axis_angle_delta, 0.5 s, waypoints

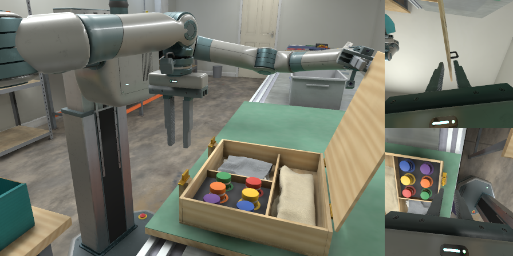R 454 -235 173, 0 1 -100, -98 -18 -1, 30. L 820 131 335, 19 -98 0, 95 18 -26, 28. Base. Camera 820 -776 447, -49 80 -35, 85 52 1

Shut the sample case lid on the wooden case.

right position: -0.8 -1.7 -0.5; rotation: -0.77 0.21 0.61 1.0
left position: 0.1 -0.5 -0.1; rotation: -0.39 -0.17 0.91 0.2; gripper: 2.5
base: 0.0 0.0 0.0
